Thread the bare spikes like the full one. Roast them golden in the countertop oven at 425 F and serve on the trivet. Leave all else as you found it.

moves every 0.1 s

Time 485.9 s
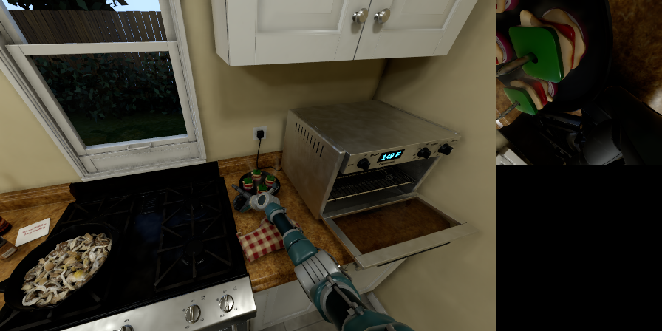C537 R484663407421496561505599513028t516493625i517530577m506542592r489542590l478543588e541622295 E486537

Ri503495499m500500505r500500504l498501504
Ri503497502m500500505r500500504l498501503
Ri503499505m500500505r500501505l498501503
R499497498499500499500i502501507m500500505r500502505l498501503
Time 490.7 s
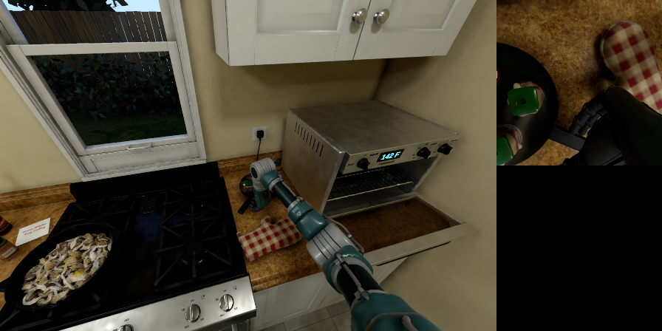C537 R506655391450574545559568456042t515493625i521546622m504554625r487557621l472566610e550609306 E486537

Ri500502501l501501499
hold
R500499498t500502500i501515502m501514500r501488488l504486493
R506495491504500503500t500508500i503524502m502518500r503478460l508470469
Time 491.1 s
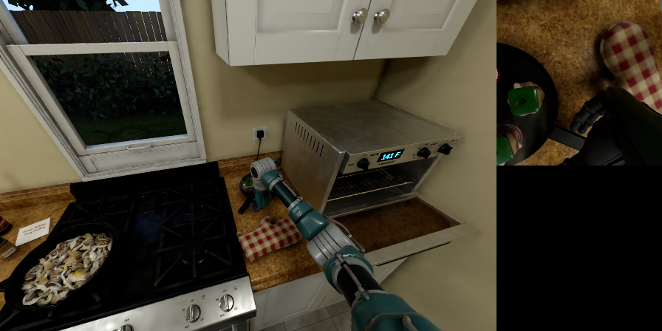C537 R506655391450574545559568456045t515494625i521551624m504556626r488554619l473564608e550609306 E486537

R513490483508501507500t500511500r502486447l506475452
R522485475511501511500t500510500l502489460
R526482471513500512500t500510500
R526482469514500513500t500512500
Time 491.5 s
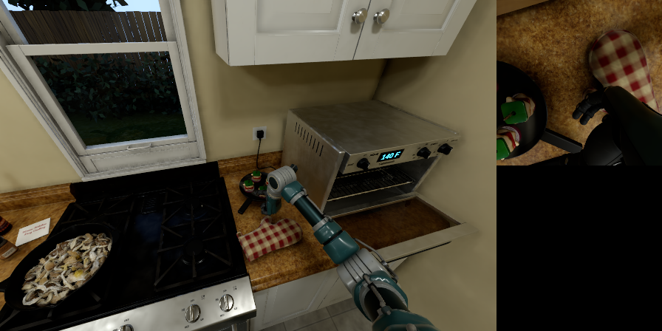C537 R515648381440557557548582468050t515508625i524573625m506572626r490540567l478539560e566616294 E486537

R524482468515500514500t500515500e538521449
R524482469515500514500t500510499i500496500m500496499r500500499l501500499e525525444
R525482469515500513500t500502500i500500501m500501500e520521442
R526483470515501513500t500502499i500501500m500500499
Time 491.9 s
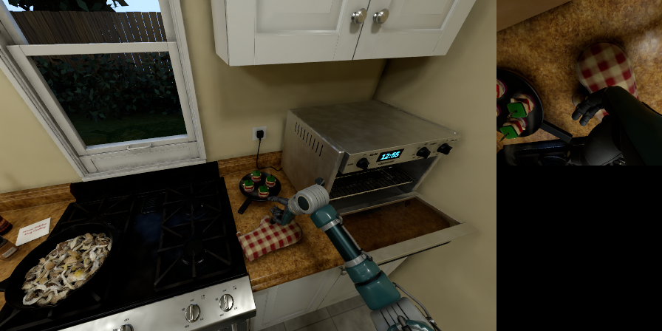C537 R524639369432532566531594487038t515519625i524571626m506571625r490540566l479539559e578625272 E486537

R528484469515501513500t500502500i500502500m500502500
R529487468515501513500m500501500
R530489467514500513500
R533493465512500511500
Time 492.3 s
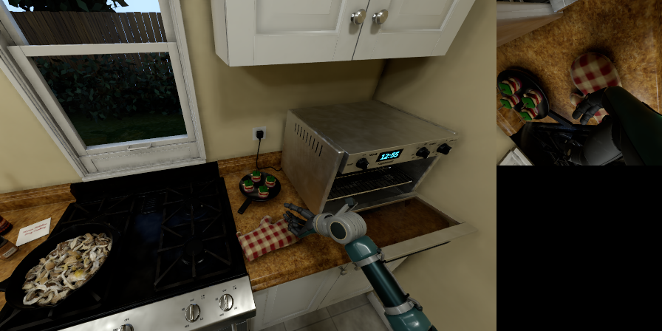C537 R535634359429508570515599504037t515521624i524573625m506572625r490540566l479539559e587627247 E486537

R537495464509500508500
R540498462506501506500
R541500462505501505500
R541504461504500504500
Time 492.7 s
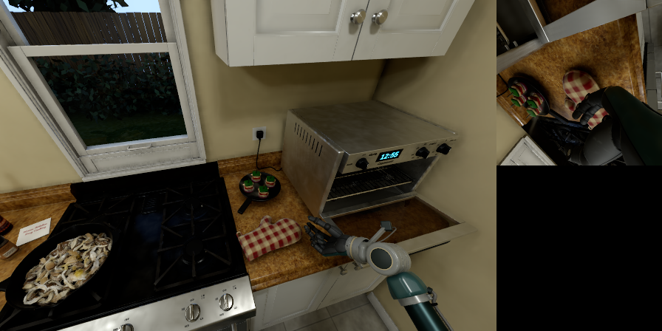C537 R553632342430493571505599515037t515521624i524573625m506572625r490540566l479539559e591622224 E486537

R541506462504500503500
R542506463504500503500
R541506463504500504500
R541506463504500504500
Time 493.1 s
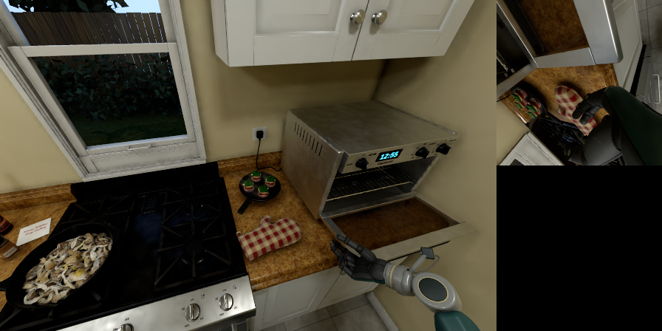C537 R568634329430487570501598519037t515521624i524573625m506572625r490540566l479539559e588618207 E486537

R541507463505500504500
R541507464505500503500
R541507464504500503500
R541509465504500504500
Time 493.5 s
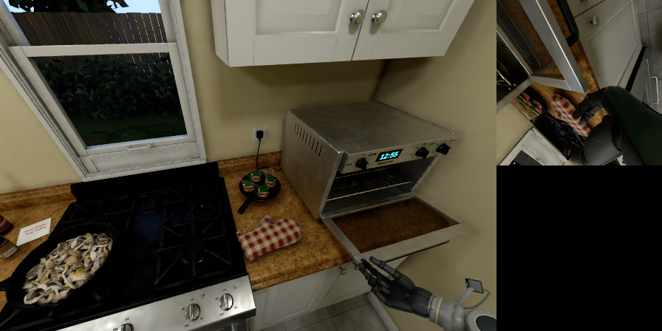C537 R588637312431479569496597526037t515521624i524573625m506572625r490540566l479539559e582617198 E486537

R541513469504500504500
R540522479503500503500
R538532491502500502500
R533540505
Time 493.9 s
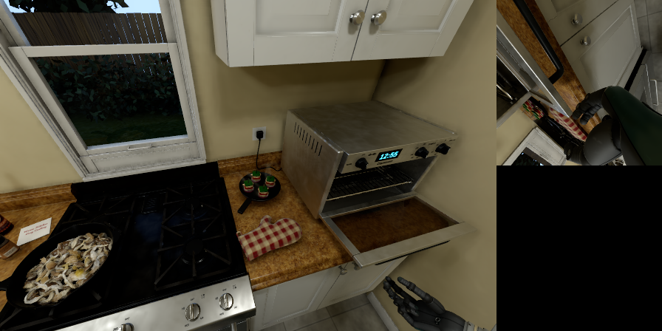C537 R605647304432473568492595530037t515521624i524573625m506572625r490540566l479539559e583618201 E486537

R526545514
R521546519
R519545519500500500500
R516538516
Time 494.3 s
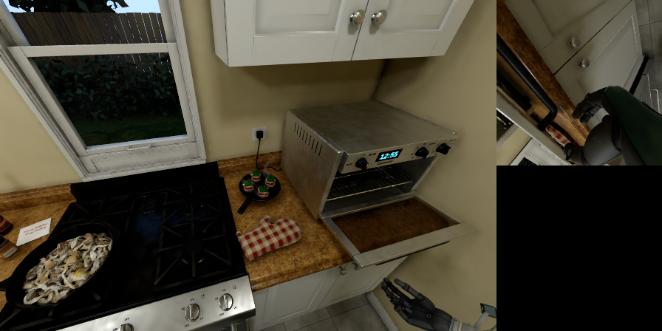C537 R615666311432472568491595531037t515521624i524573625m506572625r490540566l479539559e588623218 E486537

R512528512
R506515506
R501505502499500499500
hold
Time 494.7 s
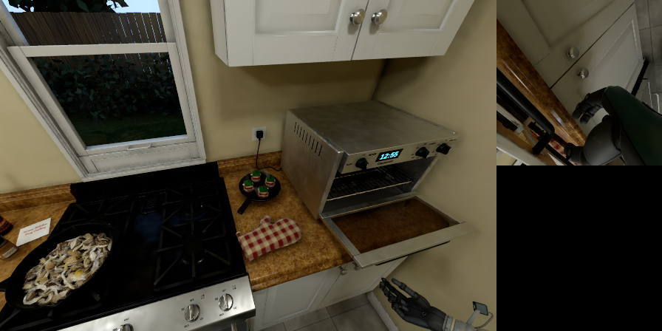C537 R617671313432472568492595530037t515521624i524573625m506572625r490540566l479539559e590623228 E486537

hold
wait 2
R499499501
hold
hold
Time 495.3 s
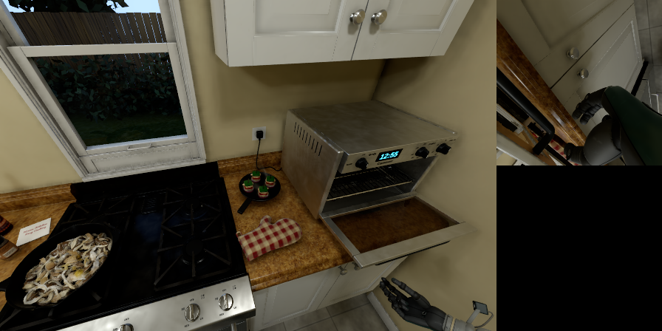C537 R617671314432473568492595530037t515521624i524573625m506572625r490540566l479539559e590623229 E486537

hold
R496496510
R493493520
R492491526
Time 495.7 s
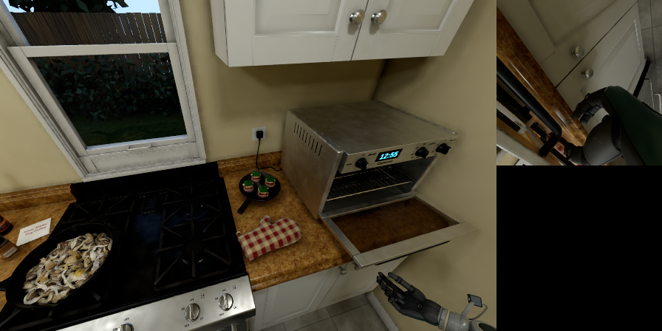C537 R616670319432473568492595530037t515521624i524573625m506572625r490540566l479539559e590624230 E486537

R492491526
R492490525
R492488523
R494479515
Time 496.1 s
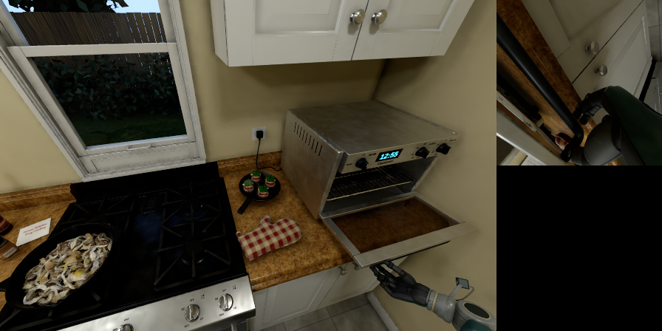C537 R614666327432473568492595530038t514520624i524573625m506572625r490540566l479539559e590624234 E486537

R495468509
R494458508t501501500
R494454510
R494454513t501501500
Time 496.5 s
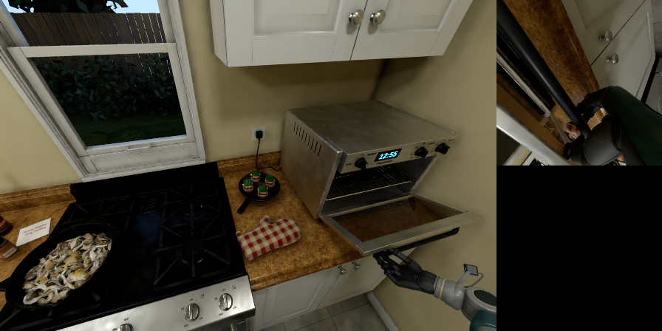C537 R613652331432472568492595530036t516521624i524573625m506572625r490540566l479539559e591622229 E486537

R494455516
R493456519
R492458522t499498501
R492460525e514488511
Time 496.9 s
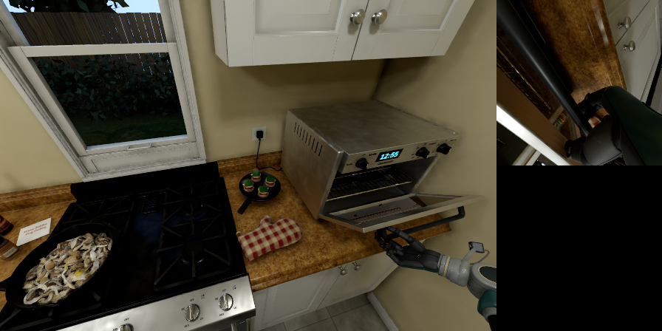C537 R610632339432473568492595530033t516525624i524573625m506572625r490540566l479539559e596618228 E486537

R491462527t498496501
R491464529t499495500
R491467532t500495500
R490470534
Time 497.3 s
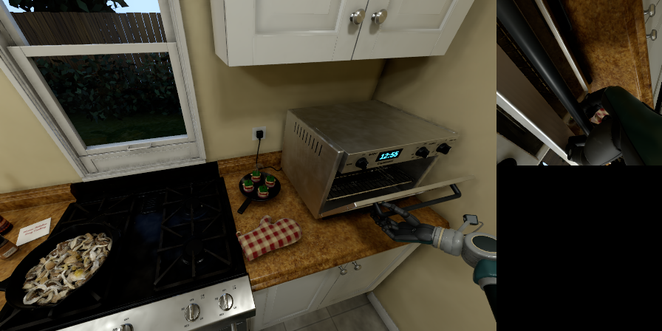C537 R607618351432473568492595530036t514522624i524573625m506572625r490540566l479539559e601614235 E486537

R489473535t501496501
R490479532t501499500
R491484527
R492488523t501502500i500499500
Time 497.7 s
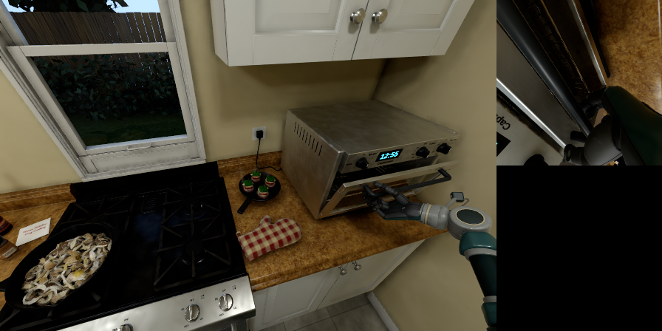C537 R604610364432472568492595530038t515520624i524573625m506572625r490540566l479539559e604609245 E486537

R493489521
R493491519
R493492517t500501500i500499500
R496495510
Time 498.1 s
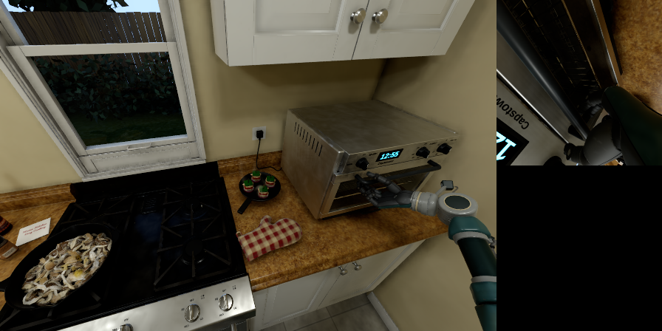C537 R602607371432473568492595530036t515521625i523571625m506572625r490540566l479539559e605607252 E486537

R499498501
R501502489e502499491
R504507477i501502500e500504480
R508512463
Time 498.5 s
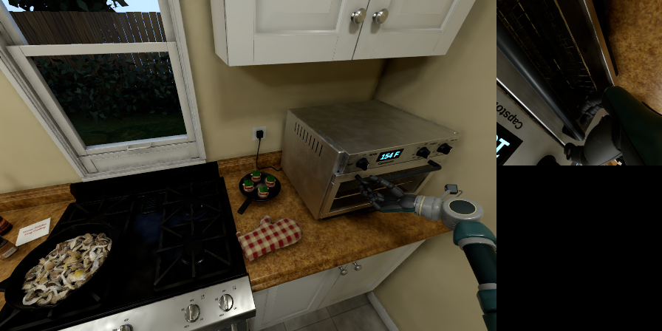C537 R603608368432473568492595530036t515521625i524572625m506572625r490540566l479539559e605607249 E486537

R511513455
R511514453
R510513456500500500500
R508511464
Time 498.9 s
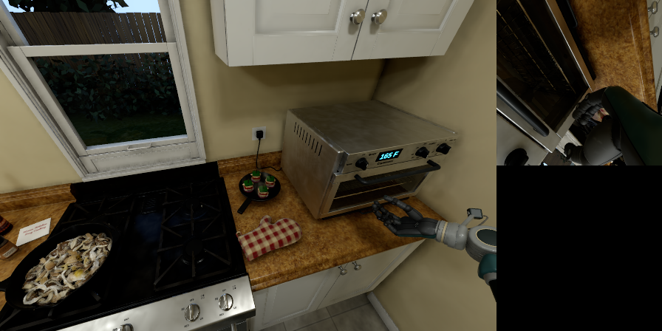C537 R608615349432473568492595530037t515521625i524573625m506572625r490540566l479539559e602612235 E486537

R506508474
R502504486
R500502495
R499500500
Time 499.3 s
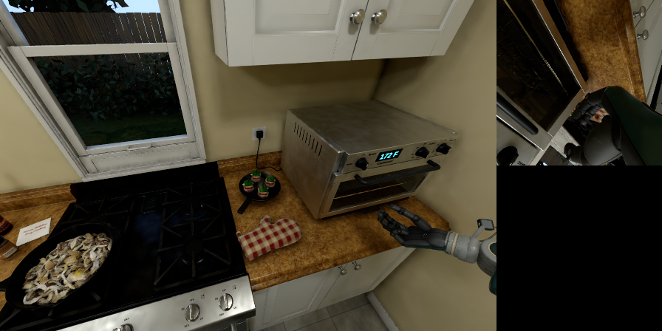C537 R609617344432473568492595530037t515521625i524573625m506572625r490540566l479539559e601613230 E486537

hold
hold
hold
hold
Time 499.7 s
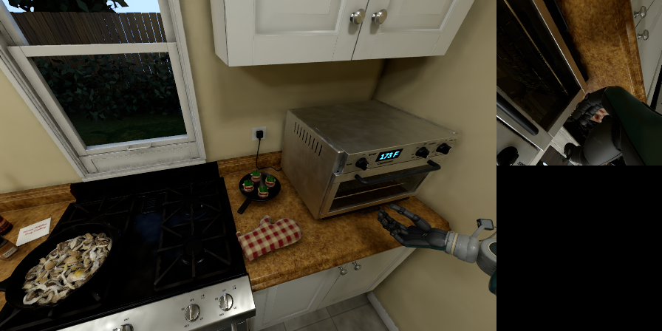C537 R609617344432473568492595530037t515521625i524573625m506572625r490540566l479539559e601613230 E486537

hold
hold
hold
hold
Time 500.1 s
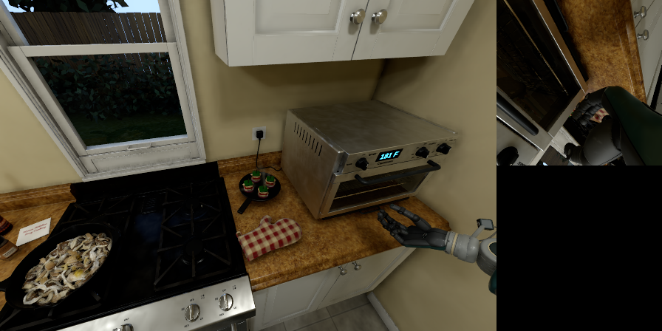C537 R609617344432473568492595530037t515521625i524573625m506572625r490540566l479539559e601613230 E486537

hold
hold
hold
hold
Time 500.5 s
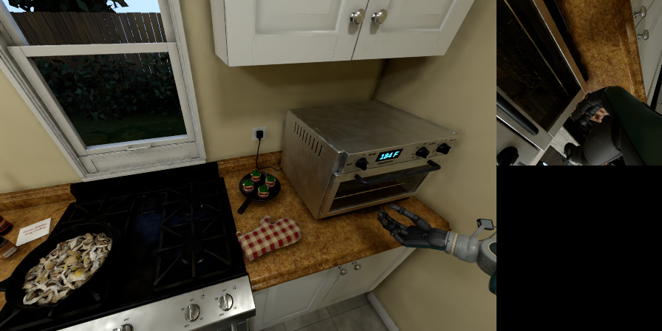C537 R609617344432473568492595530037t515521625i524573625m506572625r490540566l479539559e601613230 E486537

done
